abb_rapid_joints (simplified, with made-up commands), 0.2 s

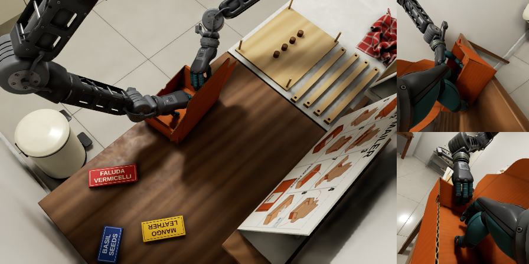R joints -8 54 -75 96 -13 15 11, 84 -123 26, 9 32 -94, 8 94 33, 39, tips 15 20 124, 21 74 125, 4 74 126, -13 75 122. L joints -14 30 -89 92 -77 -47 53, 47 -11 37, 51 5 -86, -29 95 -12, 30, tips 15 -28 124, 21 -75 126, 4 -72 125, -13 -66 122. Torso joints 599. Base. Camera 580 -443 1079, -34 27 -90, 53 84 5
T_ROB_R: MoveAbsJ [-7.9,53.6,-74.7,96.0,-12.8,14.8,11.5], v10, fine, tool0;
T_ROB_R: g_MoveTo 39.2;
T_ROB_R: Set_thumb [15.2,20.0,123.8];
T_ROB_R: Set_index [20.7,74.1,125.3];
T_ROB_R: Set_middle [3.8,74.4,125.6];
T_ROB_R: Set_ring [-12.5,74.6,121.6];
T_ROB_L: MoveAbsJ [-13.8,29.6,-89.4,92.3,-76.9,-46.6,53.2], v10, fine, tool0;
T_ROB_L: g_MoveTo 30.0;
T_ROB_L: Set_thumb [15.1,-28.5,124.4];
T_ROB_L: Set_index [21.1,-75.4,125.6];
T_ROB_L: Set_middle [4.0,-71.6,125.4];
T_ROB_L: Set_ring [-12.8,-65.5,122.4];
Set_torso [598.9];
Set_base [0.0,0.0,0.0];

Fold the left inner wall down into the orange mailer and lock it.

T_ROB_R: MoveAbsJ [-8.3,52.9,-74.3,94.6,-12.7,15.8,11.0], v30, fine, tool0;
T_ROB_R: g_MoveTo 49.4;
T_ROB_R: Set_thumb [17.1,9.9,124.8];
T_ROB_R: Set_index [20.4,73.9,125.1];
T_ROB_R: Set_middle [3.8,74.5,125.6];
T_ROB_L: MoveAbsJ [-13.8,29.6,-89.4,91.4,-77.3,-46.3,54.3], v40, fine, tool0;
T_ROB_L: g_MoveTo 26.0;
T_ROB_L: Set_thumb [15.1,-32.5,124.4];
T_ROB_L: Set_index [21.5,-74.4,125.4];
T_ROB_L: Set_middle [4.2,-71.5,125.2];
T_ROB_L: Set_ring [-12.5,-64.8,121.9];
